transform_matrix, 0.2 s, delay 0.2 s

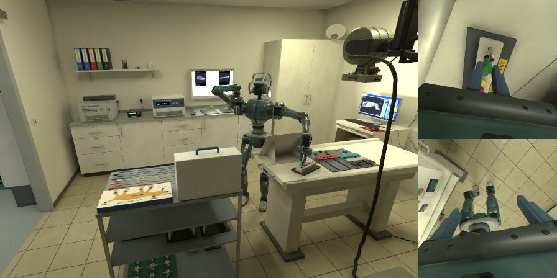R 319 -149 429, 0 0 -100, 0 -100 0, 110. L 542 513 95, 0 1 -100, -48 -88 0, 19. Base. Camera 2319 569 876, -84 -43 -34, -45 89 -1
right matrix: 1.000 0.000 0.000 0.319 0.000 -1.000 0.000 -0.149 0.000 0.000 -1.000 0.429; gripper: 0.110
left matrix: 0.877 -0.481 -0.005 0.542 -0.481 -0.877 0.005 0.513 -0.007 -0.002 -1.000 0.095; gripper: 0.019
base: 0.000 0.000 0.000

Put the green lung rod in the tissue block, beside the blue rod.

left matrix: 0.877 -0.481 0.004 0.541 -0.481 -0.877 0.005 0.513 0.001 -0.006 -1.000 0.086; gripper: 0.011
